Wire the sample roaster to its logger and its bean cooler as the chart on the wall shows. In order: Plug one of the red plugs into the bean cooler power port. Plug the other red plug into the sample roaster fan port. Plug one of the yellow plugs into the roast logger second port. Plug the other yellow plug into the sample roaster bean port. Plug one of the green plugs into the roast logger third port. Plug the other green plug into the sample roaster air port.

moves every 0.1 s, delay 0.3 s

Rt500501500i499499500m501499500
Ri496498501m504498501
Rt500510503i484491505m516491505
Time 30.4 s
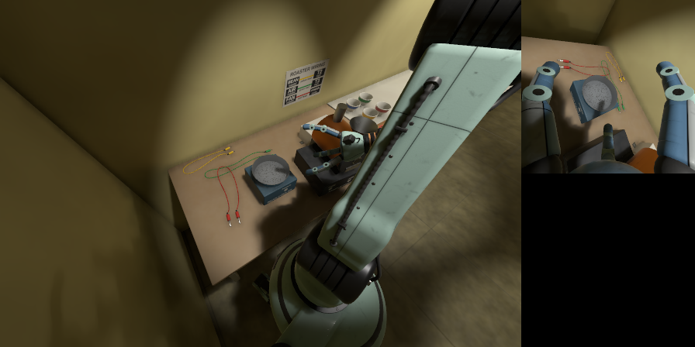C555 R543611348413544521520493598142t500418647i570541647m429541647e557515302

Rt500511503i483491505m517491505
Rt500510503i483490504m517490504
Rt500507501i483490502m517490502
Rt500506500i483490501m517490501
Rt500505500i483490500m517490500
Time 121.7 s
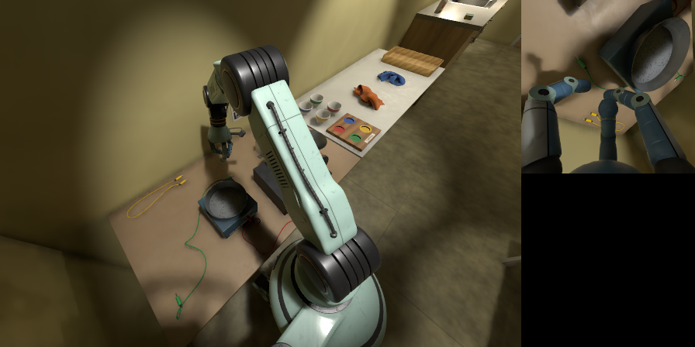C555 R459650372499594466456469416022t500464641i501500641m518490595e497546330

R451524497513471500500
R446528497513468500500
R445529497511466500500
R446529496510466499500
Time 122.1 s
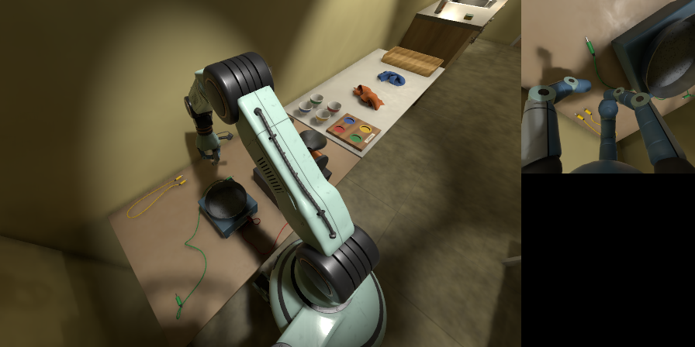C555 R444657371506598482483483403022t500464641i501500641m518490595e486551326

R447530495509466498500
R450530493508467497500
R458527492507471496500
R467523492506476496500
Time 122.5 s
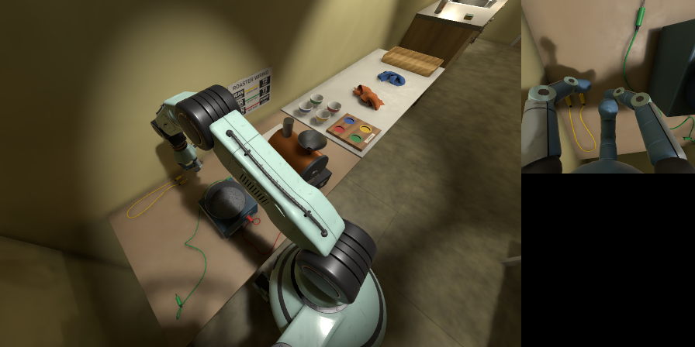C555 R421670370512599502533498406022t500464641i501500641m518490595e470567321

R475517494505482497500
R484511496503488498500
R493506498502494500500
hold
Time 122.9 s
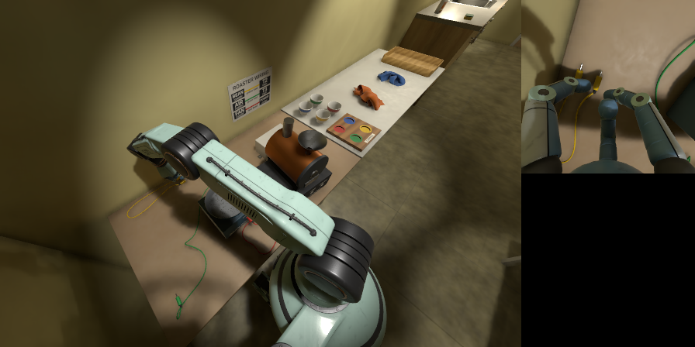C555 R403681367514597518570503429022t500464641i501500641m518490595e461583316

hold
R500500501500500500500
hold
hold
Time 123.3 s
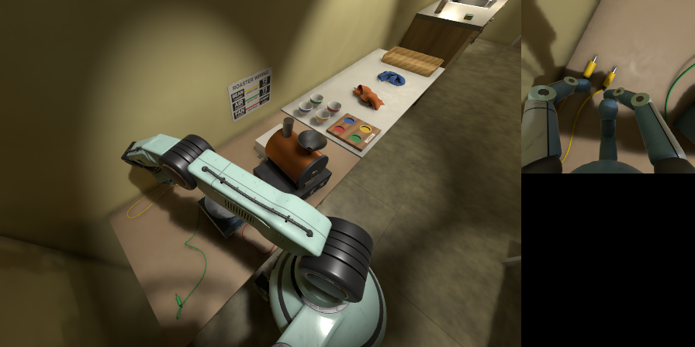C555 R401683367514597520574504433022t500464641i501500641m518490595e460584315

R504507499t500501499
R508513498
R508514499
R505512500
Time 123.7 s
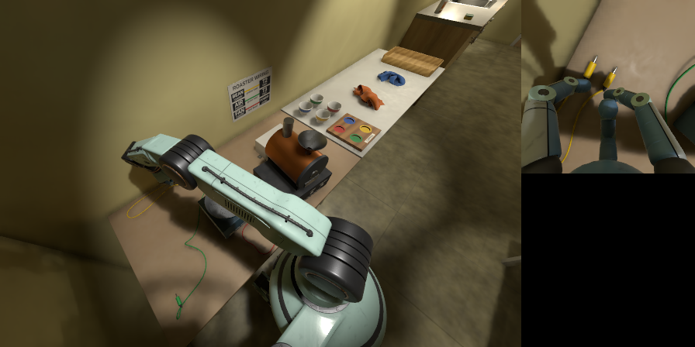C555 R401683367514597520574504433022t500464641i501500641m518490595e460584315

R502512500
R500510501
hold
R500502500
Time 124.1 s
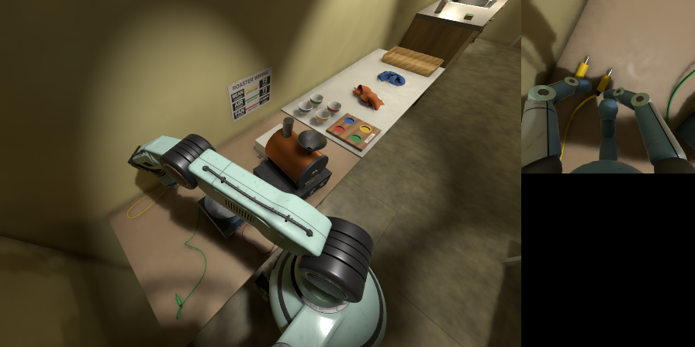C555 R404689366514597520574503433021t500465640i501500641m518490595e460586315

hold
hold
hold
Rt500505499
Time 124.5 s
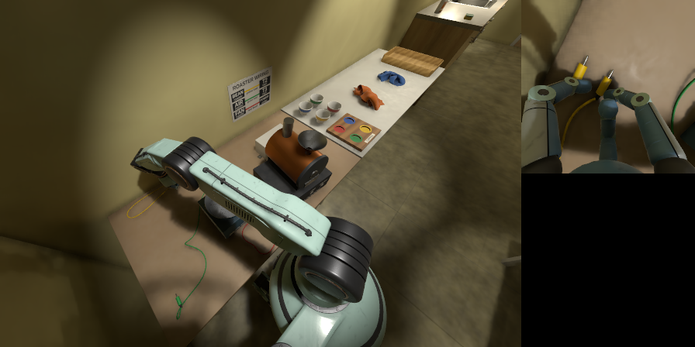C555 R403691367514597520574503433021t500465640i501500641m518490595e460587316

Rt500510501
Rt500509502
Rt500509501
Rt500511500
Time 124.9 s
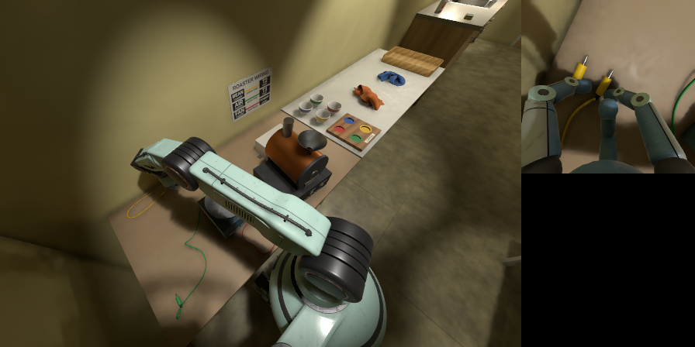C555 R403691367514597520574504433020t500468640i501500641m518490595e460587316

Rt500512498
R500500500t500514496i500499500
Rt500515494i499496499
Rt500515494i499492498
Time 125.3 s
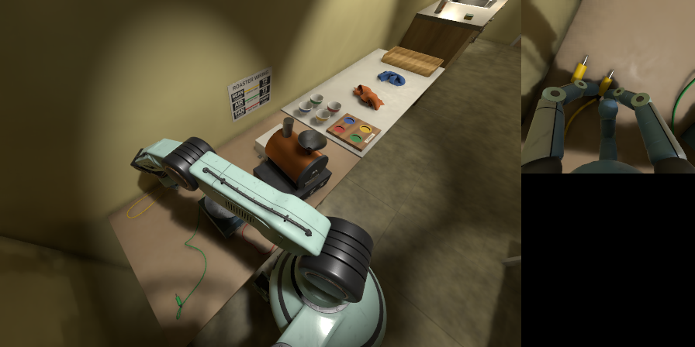C555 R403691367514597520574504433013t500479642i501502642m518490595e460587316

Rt500515493i498489496
Rt500515493i495487494
Ri494487493
R500501500
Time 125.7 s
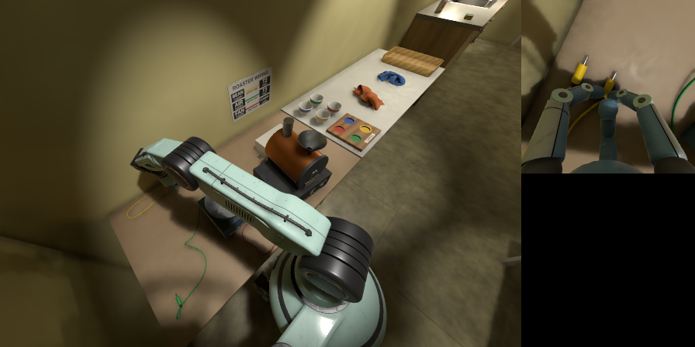C555 R403691367514597520574504433011t500487641i501507643m518490595e460587316

R500498500
R500494500
R500490500
R500488500
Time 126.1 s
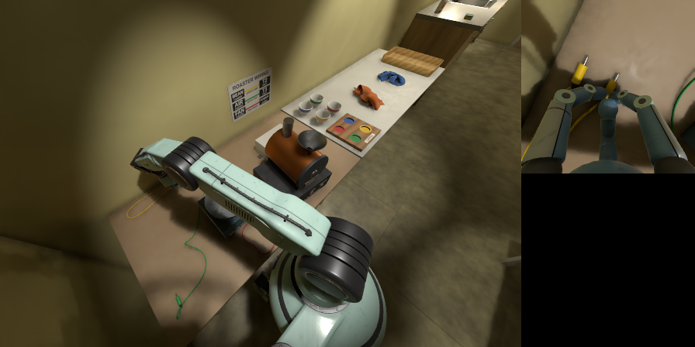C555 R403691367514597520574503433010t500489641i500509643m518490595e460587316

R500487500
R500487500
R500492500
hold
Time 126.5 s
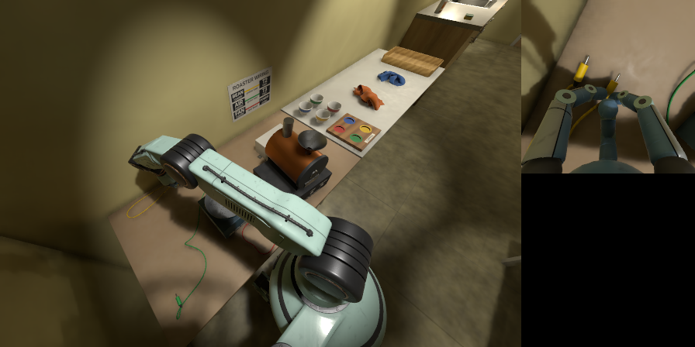C555 R403686367514597520574504433010t500490641i499509643m518490595e460583315

R500500500
hold
hold
R505501502504498498500
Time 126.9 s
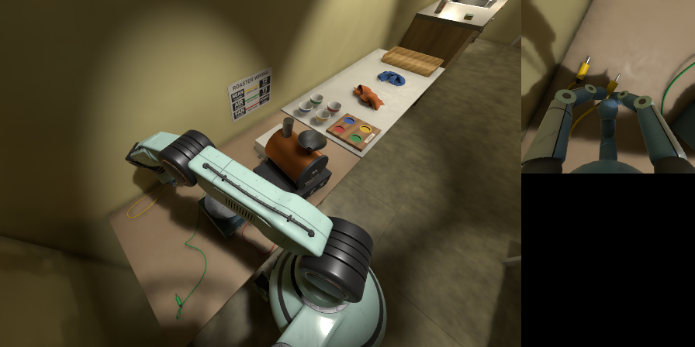C555 R403683367514597520574504433010t500490641i499509643m518490595e461581315

R510501505510496497500
R514499507515492496500
R518498507517488495500
R520497506518485495500
R522496504518482495500
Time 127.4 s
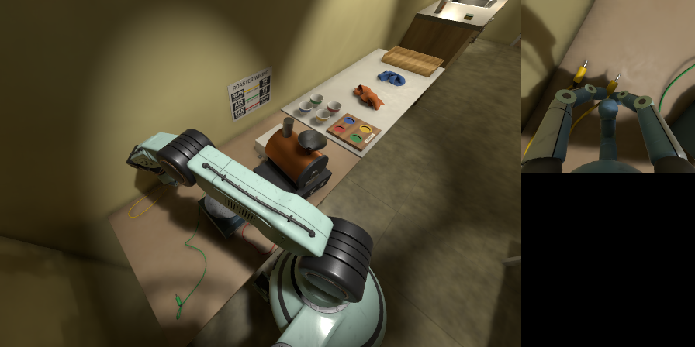C555 R407684368516594530577508437010t500490641i499509643m518490595e461577313

R521495503515480495500
R521495504512479495500
R520496508510478496500
R520496513507478497500
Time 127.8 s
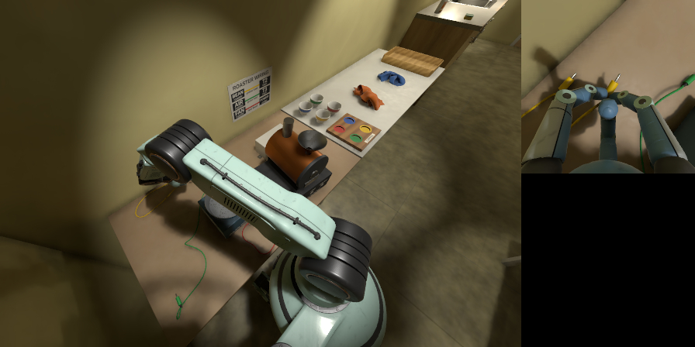C555 R415682372511581557591515461010t500490641i499510643m518490595e462567309

R521497523502478499500
R522498533495478501500
R522496538487480503500
R520492538482482506500
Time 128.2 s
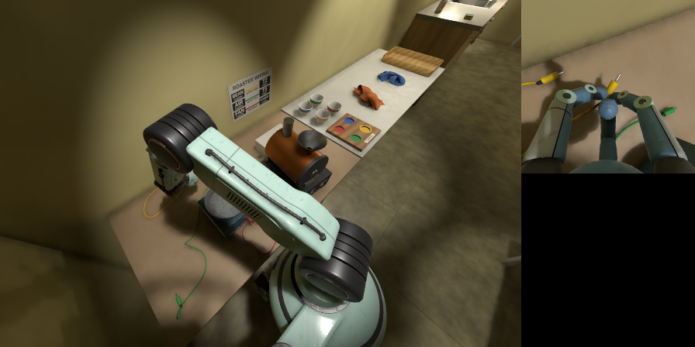C555 R425680378492573567599513498010t500490641i499510643m518490595e469559314

R517484531479484508500
R514476522479485510500
R509465516481484513500
R504458511483484516500
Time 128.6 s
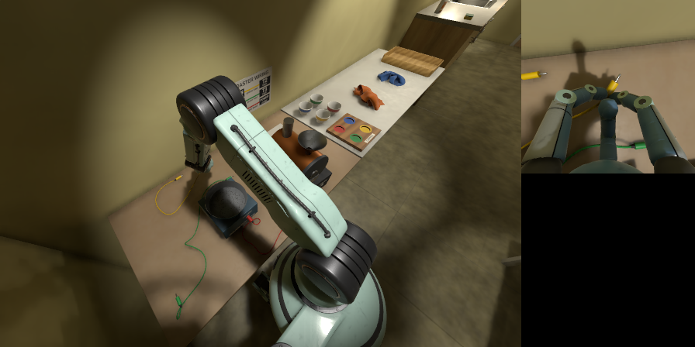C555 R432678391473584548596521519010t500490641i499510643m518490595e485553327

R504457506487486515500
R503459503490487514500
R501468502493490511500
R500479501496494508500
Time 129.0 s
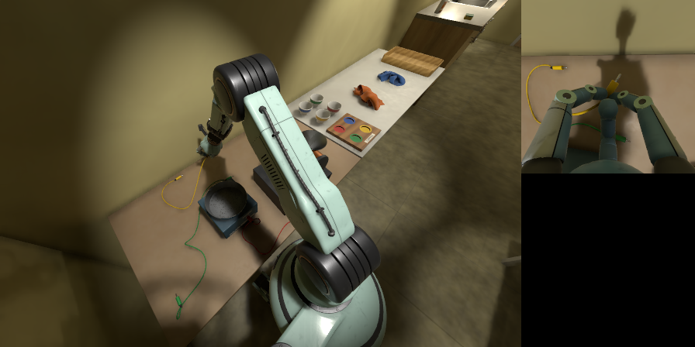C555 R436663396450585516584544531010t500490641i499510643m518490595e499547333

R499489501
R499496501
R500499501500499501500
hold
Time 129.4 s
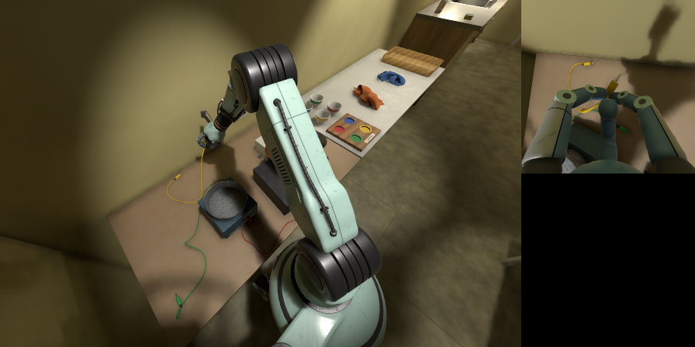C555 R437651395438578502573558536010t500490641i499510643m518490595e503546334

hold
hold
hold
B499497500
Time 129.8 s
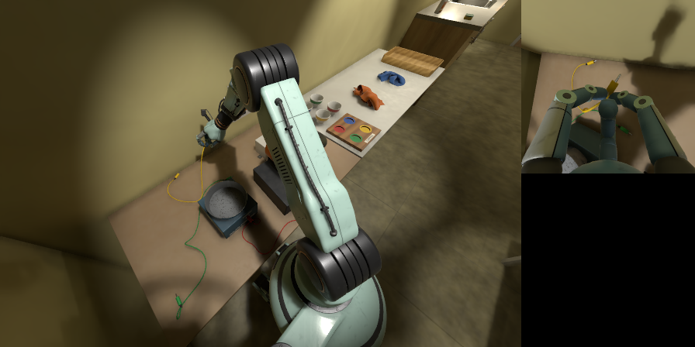C555 R437650396437577501572558537010t500490641i499510643m518490595e503546334

B497493500
B495489500
B493486500
B492482500
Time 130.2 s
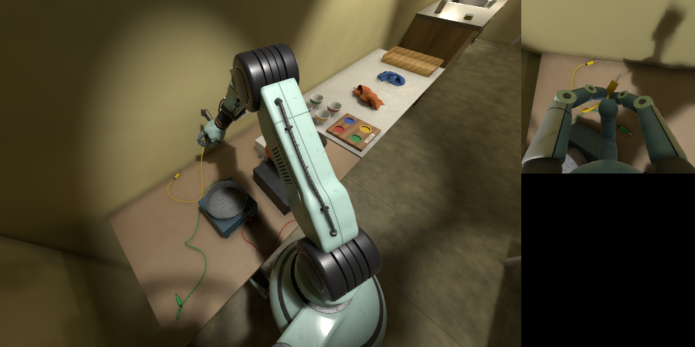C555 R437650396437578501572558537010t500490641i499510643m518490595e505546335

B491478500
B489475500
B488472500
B487470500
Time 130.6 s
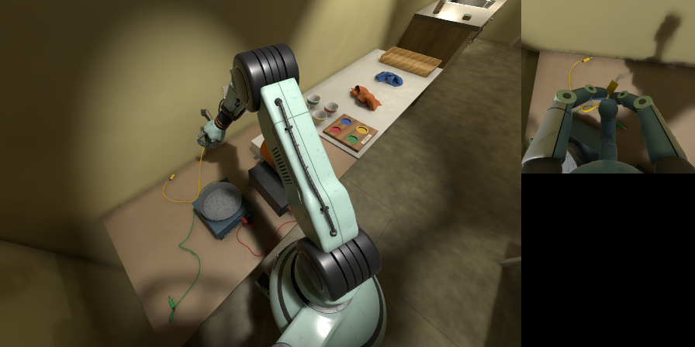C555 R437650396437578501572558537010t500490641i499510643m518490595e504546335

B486468500
B485465500
B485464501
B484463501
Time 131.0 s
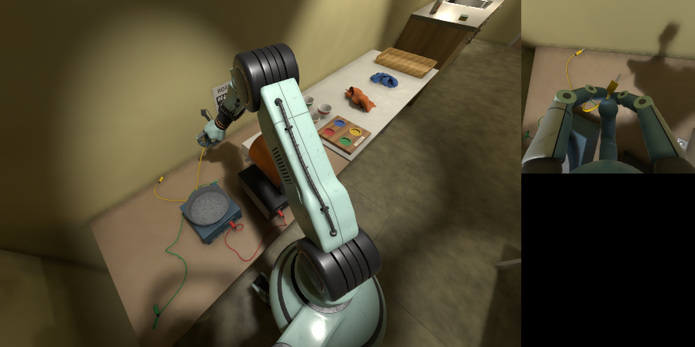C555 R437650396437577501572558537010t500490641i499510643m518490595e504546335

B484463500
B484462500
B484462500
B484463500
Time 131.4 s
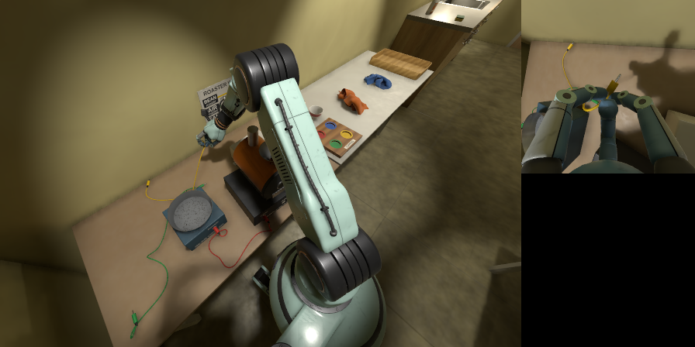C555 R437650396437577501572559537010t500490641i499510643m518490595e503546334

B485464500
B485466500
B486468500
B487470500
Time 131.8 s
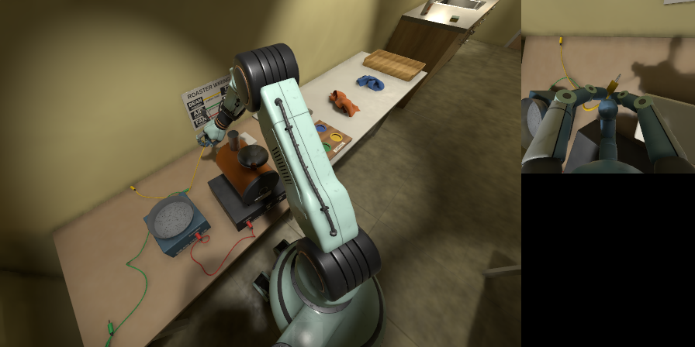C555 R437650396437577501572559537010t500490641i499510643m518490595e505546335

B488472500
B489475500
B491479500
B493482500
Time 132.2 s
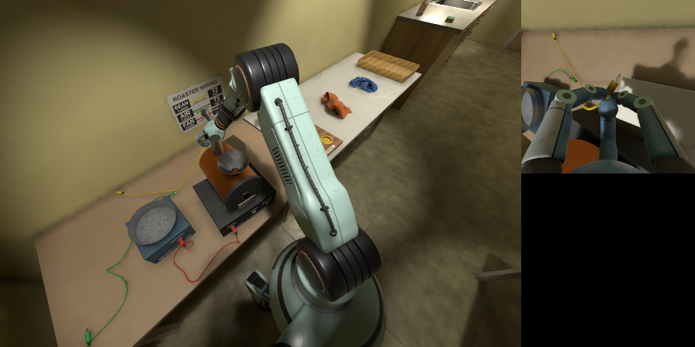C555 R437650396437577501572559537010t500490641i499510643m518490595e505546335

B494485500
B495489500
B497494500
B499498500
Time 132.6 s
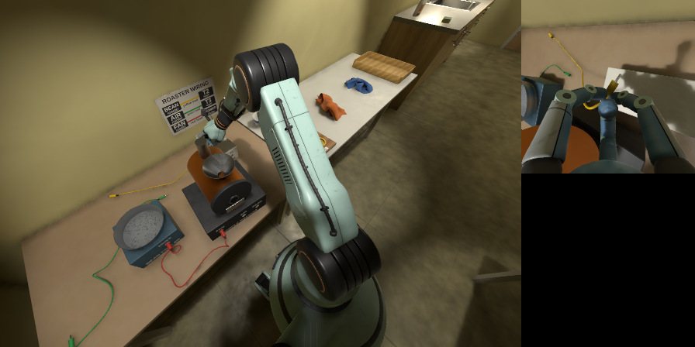C555 R437650396437577501572559537010t500490641i499510643m518490595e504546335

hold
hold
hold
hold
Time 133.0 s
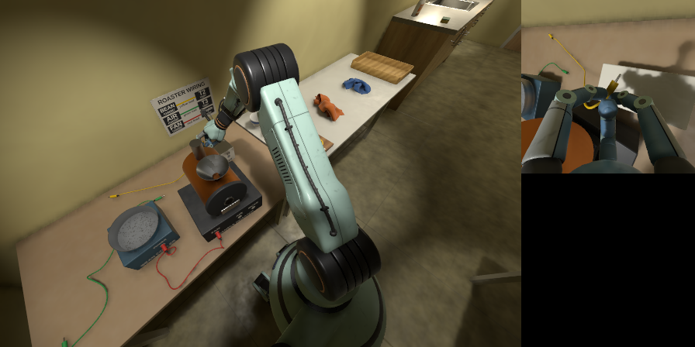C555 R437650396437577501572559537010t500490641i499510643m518490595e503546334

hold
hold
hold
hold
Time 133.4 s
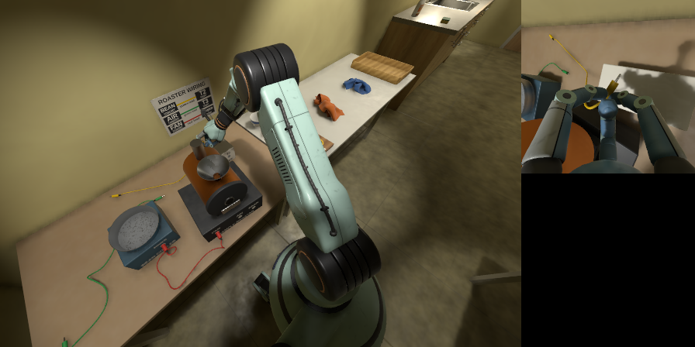C555 R437650396437577501572559537010t500490641i499510643m518490595e503546334

hold
R509503501499498501500
R519507502497496503500
R530510503496495505500
R538513503495494508500
